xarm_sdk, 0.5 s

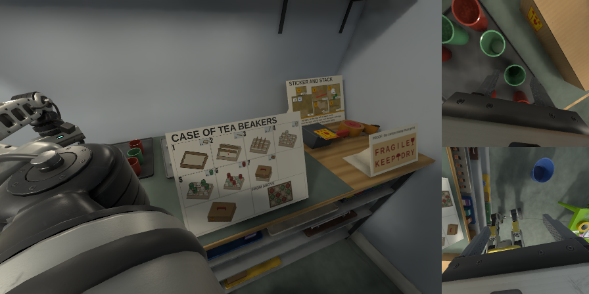R 358 -185 348, 0 0 -100, 0 -100 0, 110. L -42 698 102, 7 -19 -98, -93 -36 0, 66. Base. Head 52 36. Camera 94 69 478, 49 63 -59, 79 -61 0
right.set_servo_cartesian([358.1, -185.1, 347.7, 180.0, 0.0, 0.0])
right.set_gripper_position(850)
left.set_servo_cartesian([-42.0, 698.2, 101.7, 179.9, -12.0, -68.9])
left.set_gripper_position(507)
base.move(0.0, 0.0, 0.0)
head.move(52.1, 36.4)

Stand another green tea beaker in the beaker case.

right.set_servo_cartesian([358.0, -185.2, 347.8, 180.0, 0.0, 0.0])
left.set_servo_cartesian([-42.8, 697.9, 87.2, 179.8, -11.9, -68.7])
base.move(-0.1, 0.0, 0.0)
